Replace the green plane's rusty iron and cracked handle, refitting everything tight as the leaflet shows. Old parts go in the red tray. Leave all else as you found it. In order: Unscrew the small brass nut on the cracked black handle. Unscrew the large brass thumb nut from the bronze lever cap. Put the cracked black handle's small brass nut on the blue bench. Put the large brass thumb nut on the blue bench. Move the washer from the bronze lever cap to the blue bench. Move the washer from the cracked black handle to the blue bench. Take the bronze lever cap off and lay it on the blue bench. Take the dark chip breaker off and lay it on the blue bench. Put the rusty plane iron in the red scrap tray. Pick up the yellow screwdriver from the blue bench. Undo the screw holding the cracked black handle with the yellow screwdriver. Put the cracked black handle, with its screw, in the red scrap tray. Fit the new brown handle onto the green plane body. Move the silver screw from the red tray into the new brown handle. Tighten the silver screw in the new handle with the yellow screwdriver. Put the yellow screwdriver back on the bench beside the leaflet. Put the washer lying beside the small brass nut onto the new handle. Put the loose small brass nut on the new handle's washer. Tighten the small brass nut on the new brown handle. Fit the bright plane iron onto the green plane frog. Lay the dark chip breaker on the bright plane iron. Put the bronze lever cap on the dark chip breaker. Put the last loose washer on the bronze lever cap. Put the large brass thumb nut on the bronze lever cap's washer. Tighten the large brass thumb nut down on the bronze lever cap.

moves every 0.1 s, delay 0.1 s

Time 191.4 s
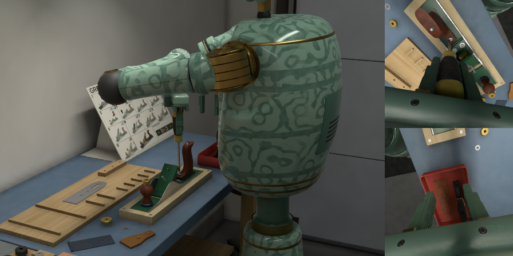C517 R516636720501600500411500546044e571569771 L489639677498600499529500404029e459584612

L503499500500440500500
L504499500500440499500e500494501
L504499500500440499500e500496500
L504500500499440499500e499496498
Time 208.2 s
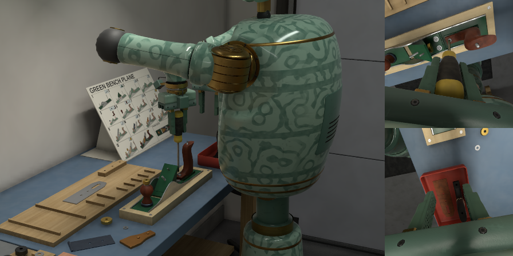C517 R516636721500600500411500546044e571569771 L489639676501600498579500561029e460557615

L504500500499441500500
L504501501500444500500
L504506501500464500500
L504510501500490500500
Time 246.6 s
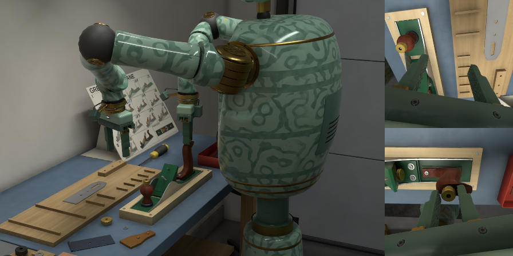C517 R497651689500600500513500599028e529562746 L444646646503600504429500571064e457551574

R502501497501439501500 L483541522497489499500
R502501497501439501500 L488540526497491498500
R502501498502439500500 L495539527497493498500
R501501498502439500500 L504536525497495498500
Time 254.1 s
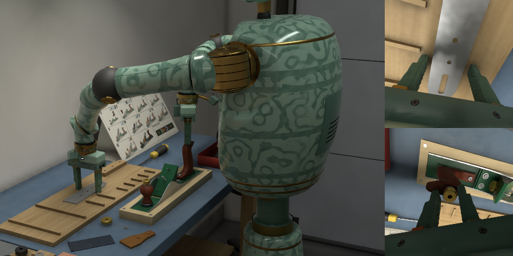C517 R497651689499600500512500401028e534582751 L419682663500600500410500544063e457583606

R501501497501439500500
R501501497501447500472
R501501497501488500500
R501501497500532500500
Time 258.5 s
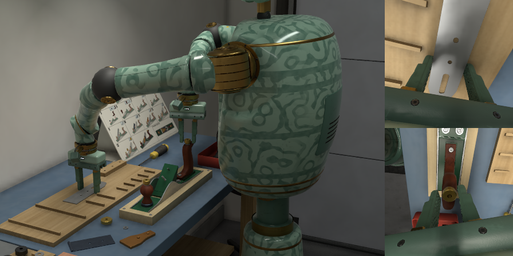C517 R497651689500600500400500506029e531572749 L419682663500600500410500544050e457582606

R502501498501440500500
R502501497501439501500
R502501497501439501500
R502501497501439501500
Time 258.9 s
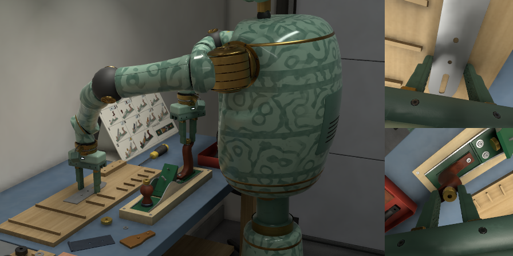C517 R497651689500600500431500427029e532578750 L420682663500600500410500544050e457582606

R501501498501439501500
R501501498502439501500
R501500497502440501500
R502501497501439500500
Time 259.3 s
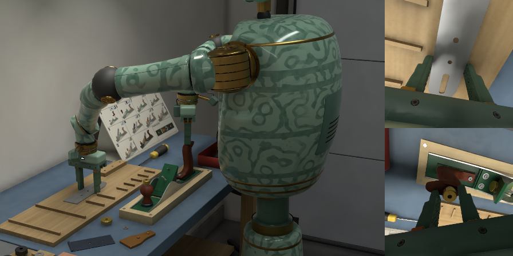C517 R497651689499600500512500401029e534582751 L420682663500600500410500544050e457582606

R502501497501439500500
R502501498501448500472
R502500497501488500500
R502501497500532500500
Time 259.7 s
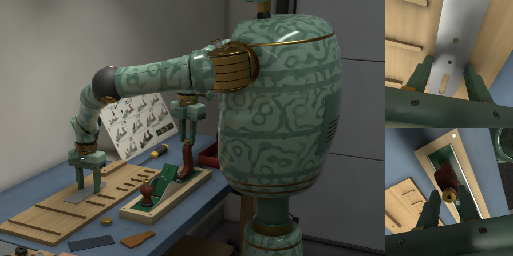C517 R497651689500600500582500442029e535586751 L420682663500600500410500544050e457582606

R501501497500556500500
R501501497500561500500e497499498
R501501498500561500500
R501501498500561500500
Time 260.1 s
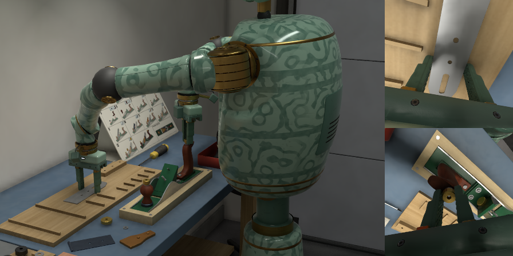C517 R497651689500600500533500406019e534583751 L420682663500600500410500544050e457582606

R501501498500562500500
R501501498500562500500
R501501498499561500500
R501501499499561500500
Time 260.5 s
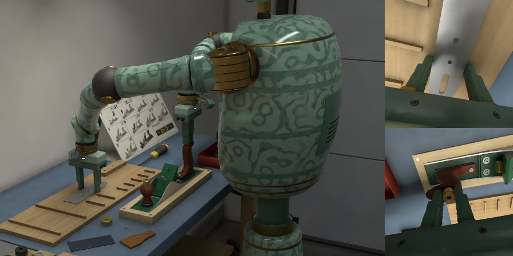C517 R497651688500600500449500414019e532578750 L420682663500600500410500544050e457582606

R501501499500562500500
R502501499500562500500
R502501498500562500500
R502501498500562500500e498501498
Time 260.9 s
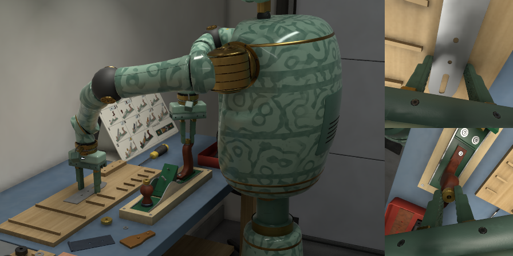C517 R497651689499600500401499484019e531573750 L420682663500600500410500544050e457582606

R503501498500562500500
R503501498500562499500
R503501498500562499500
R503501498500562500500
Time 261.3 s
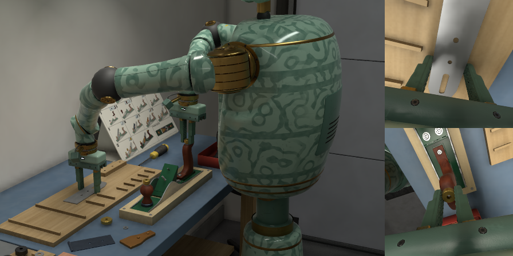C517 R497651689499600500425499566019e530569748 L420682663500600500410500544050e457582606

R503501498500563500500
R503501497499563499500
R504502497499563499500
R504502497500559500500
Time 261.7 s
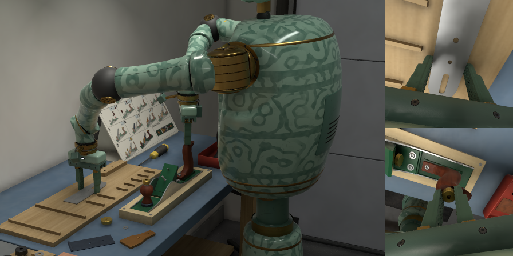C517 R497651689499600500502500600019e528564746 L420682663500600500410500544050e457582606

R504502497500539500500
R504501497500516500500
hold
hold
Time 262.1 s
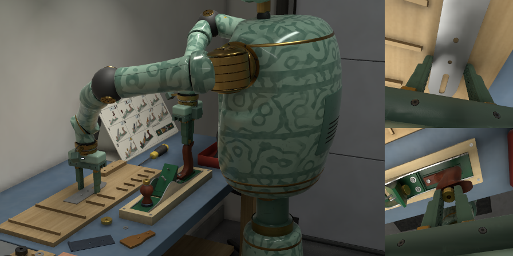C517 R497651689499600501554500584019e528560745 L420682663500600500410500544050e457582606

R504501497500525499500e501512504
R504502497499540499510e500509502
R504501497500511500500e501512504
R502501497501469501500
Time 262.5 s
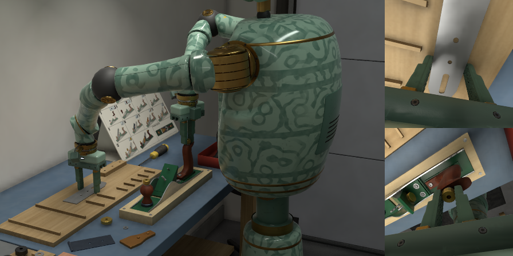C517 R497652689500600500575500566029e527559744 L419682663500600500410500544050e457582606

R502501497501446500500
R501501498501441500500
R502501498501440500500
R502501498501439500500
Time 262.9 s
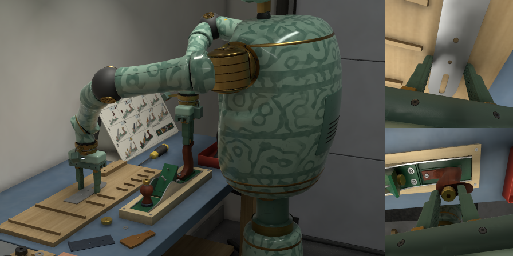C517 R497651689500600500524500597029e528563746 L420682663500600500410500544050e457582606

R502501497501439500500
R502502498501439501500
R502502498501439501500
R502501497501439501500
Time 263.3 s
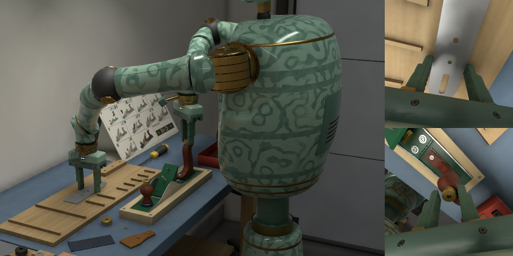C517 R497651689500600500441500580029e530568748 L420682663500600500410500544050e457582606

R501501497502439501500
R502501497502439501500
R502501498502439500500
R502501498501439500500
